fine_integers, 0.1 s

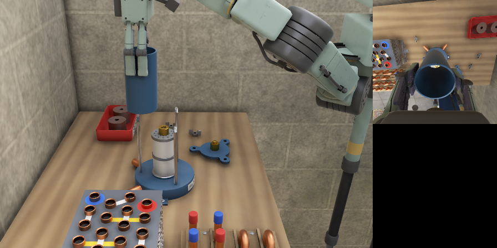R 720 140 315, 1 0 -100, -2 -100 0, 71. Base. Camera 564 933 568, 6 -89 -45, -100 -7 0
71998,14020,31480,-31369,237,-173,7090,0,0,0

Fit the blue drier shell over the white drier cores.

68244,13419,30480,-31439,242,-13,6049,-11,-21,0
